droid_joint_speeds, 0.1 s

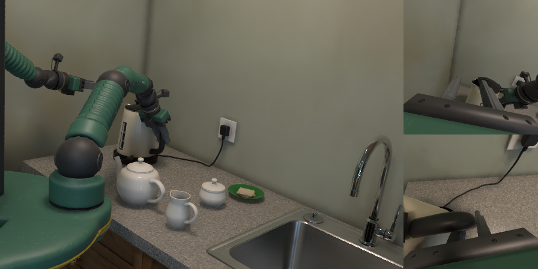R joints -1 59 -11 47 -11 47 31, 770 -310 1025, 43 -30 -85, -48 -87 6, 23. L joints 9 37 27 92 -40 -25 18, 747 -35 1206, 82 -55 -17, -55 -83 1, 47. Torso joints 670. Base. Camera -1015 -532 1589, 96 4 -28, 8 -99 12

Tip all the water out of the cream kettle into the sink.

[0.02, -0.15, 0.01, 0.01, 0.01, 0.12, -0.06, 1.00, 0.00, -0.03, 0.00, 0.03, 0.02, -0.02, -0.01, 0.57, 0.001, 0.000, 0.000, 0.00]
